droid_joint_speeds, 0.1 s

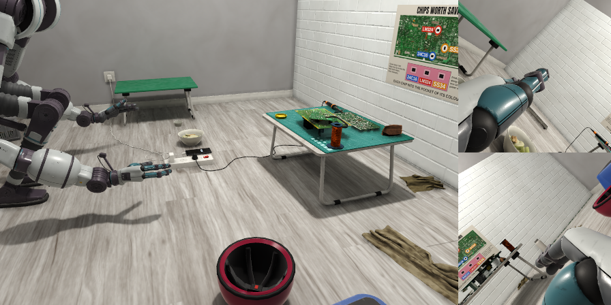R joints 24 19 -6 87 40 33 59, 635 -322 203, 87 49 -8, 50 -85 18, 119, tips 21 -14 152, 30 130 154, 6 130 155. L joints 6 21 5 98 19 31 81, 504 369 238, 80 -59 -13, -61 -78 -15, 39, tips 85 -120 96, 37 -172 126, 6 -186 130. Torso joints 57. Base. Camera 605 -1713 843, 22 89 -39, 97 -25 -2

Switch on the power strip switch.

[0.00, 0.00, 0.00, 0.00, 0.00, 0.00, 0.00, 0.00, 0.000, 0.000, 0.000, 0.000, 0.000, 0.000, 0.000, 0.000, 0.000, 0.00, 0.00, 0.00, 0.00, 0.00, 0.00, 0.00, 0.75, -0.010, 0.055, 0.043, -0.047, 0.141, 0.107, -0.002, 0.134, 0.086, 0.000, 0.000, 0.000, 0.00]
